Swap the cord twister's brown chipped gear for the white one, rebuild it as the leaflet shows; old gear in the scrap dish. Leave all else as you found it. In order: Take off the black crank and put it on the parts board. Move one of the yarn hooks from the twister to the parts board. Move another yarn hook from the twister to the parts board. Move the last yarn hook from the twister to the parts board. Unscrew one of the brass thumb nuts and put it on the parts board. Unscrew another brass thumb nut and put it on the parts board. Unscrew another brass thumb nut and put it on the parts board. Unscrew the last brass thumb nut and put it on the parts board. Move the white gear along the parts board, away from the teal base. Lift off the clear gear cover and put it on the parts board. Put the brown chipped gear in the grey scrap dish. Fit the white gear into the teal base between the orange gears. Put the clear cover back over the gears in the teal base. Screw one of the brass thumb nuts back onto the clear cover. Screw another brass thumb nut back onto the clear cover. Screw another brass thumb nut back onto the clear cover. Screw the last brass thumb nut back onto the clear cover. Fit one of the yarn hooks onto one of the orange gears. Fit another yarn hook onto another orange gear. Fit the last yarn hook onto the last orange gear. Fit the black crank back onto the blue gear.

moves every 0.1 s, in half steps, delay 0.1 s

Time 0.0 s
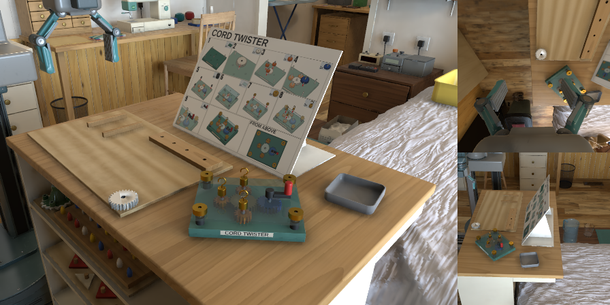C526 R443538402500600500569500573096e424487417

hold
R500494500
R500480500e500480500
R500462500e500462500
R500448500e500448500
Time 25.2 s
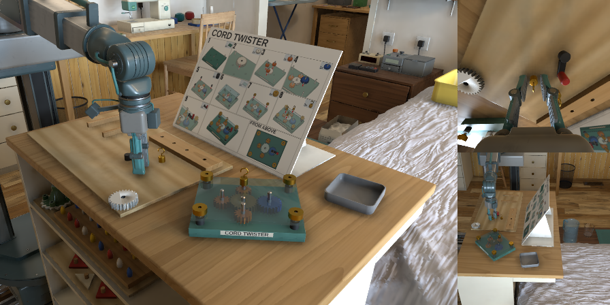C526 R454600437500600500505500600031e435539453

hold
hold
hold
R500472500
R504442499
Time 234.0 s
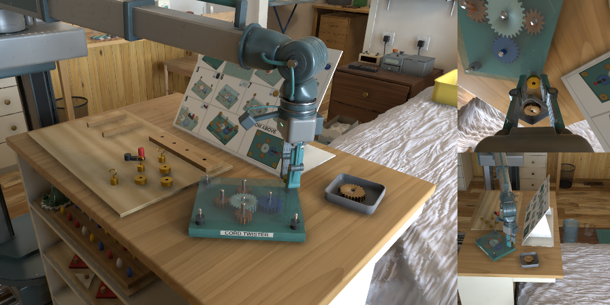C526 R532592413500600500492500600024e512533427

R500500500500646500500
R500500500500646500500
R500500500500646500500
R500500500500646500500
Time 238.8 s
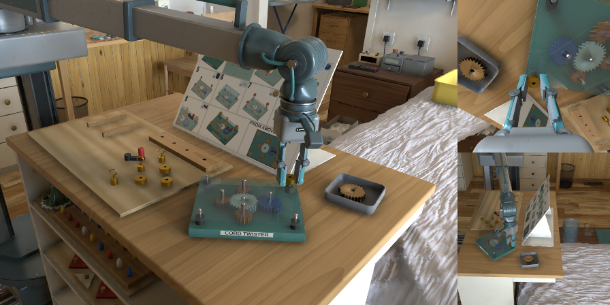C526 R532592413500600500400500491023e512533427

R500500500500644500500
R500500500500644500500
R500500500500644500500
R500500500500644500500
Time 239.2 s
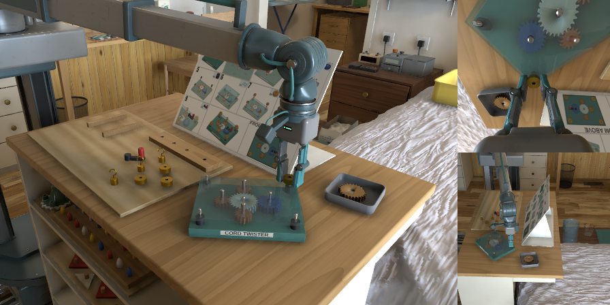C526 R532592413500600500430500572023e511533426

R500500500501644502500
R500500500501644502500
R500500500501644502500
R500500500501646502500
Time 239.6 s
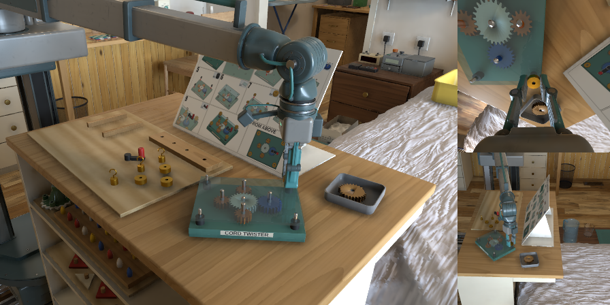C526 R532592413500600500512500599023e511533427

R500500500501646502500
R500500500500644500500
R500500500500644500500
R500500500500644500500
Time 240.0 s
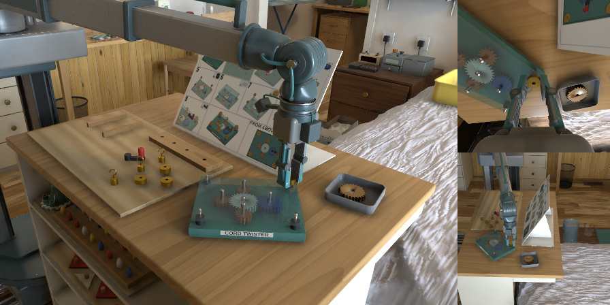C526 R532592413500600500585500553023e511533427

R500500500501644502500
R500500500501642502500
R500500500501626502500
R500500500501606502500
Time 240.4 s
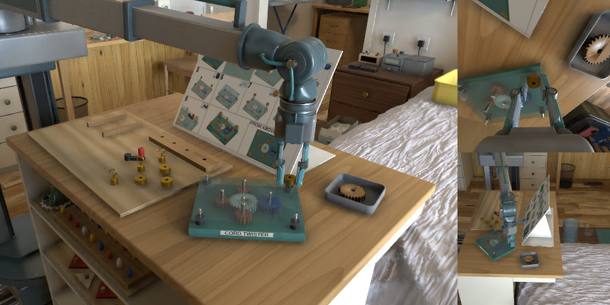C526 R532593413500600500598500479023e511534427

R500500500501582502500
R500500500501560502500
R500500500501540502500
R500500500501526502500
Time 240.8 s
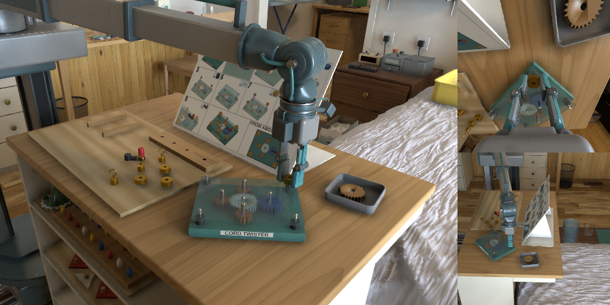C526 R532593413500600500564500423023e511534427

R500500500500516500500
hold
hold
hold
